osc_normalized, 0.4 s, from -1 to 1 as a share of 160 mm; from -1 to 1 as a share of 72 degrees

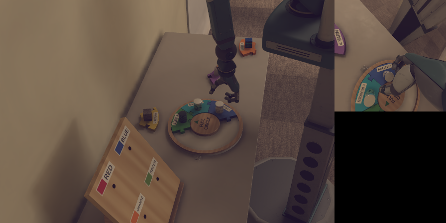R 283 211 976, 54 20 -81, -76 -31 -58, 41, tips 16 15 124, 23 69 95, 4 73 100. Base. Camera -274 1238 2039, 45 -56 -70, -83 -55 -9

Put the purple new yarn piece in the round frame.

[0.278, -0.472, 0.034, 0.009, -0.010, -0.209, 0.14, 0.000, 0.000, 0.000, 0.000, 0.000, 0.000, 0.000, 0.000, 0.000, 0.000, 0.000, 0.000]
